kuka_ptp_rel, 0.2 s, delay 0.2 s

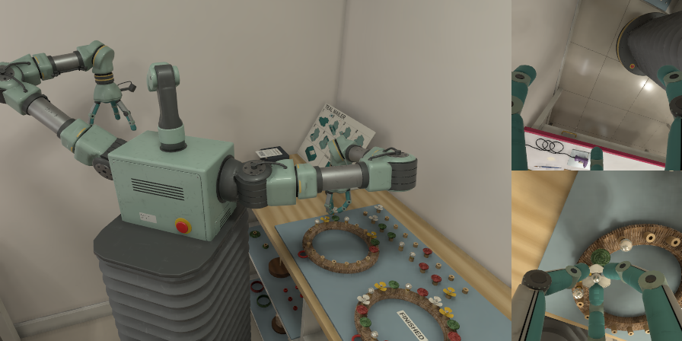R joints 100 70 -111 115 -120 94 -21, 410 -382 916, 0 -1 -100, -79 -61 0, 19, tips 0 -18 146, 15 8 146, -15 8 146. L joints 16 123 8 122 -87 115 -97, 264 399 1198, 0 0 -100, 0 -100 0, 142, tips 0 82 147, 71 -41 147, -71 -41 147. Torso joints 369. Base. Camera -695 -488 1657, 83 30 -48, 34 -94 -1

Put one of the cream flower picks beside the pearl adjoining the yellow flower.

R: PTP_REL {A1 -0.97, A2 -0.22, A3 0.62, A4 5.74, A5 -1.71, A6 0.56, A7 5.91}
R: GRIP(4.4)
L: PTP_REL {A1 -0.05, A2 0.00, A3 0.01, A4 -0.02, A5 0.00, A6 -0.02, A7 0.01}
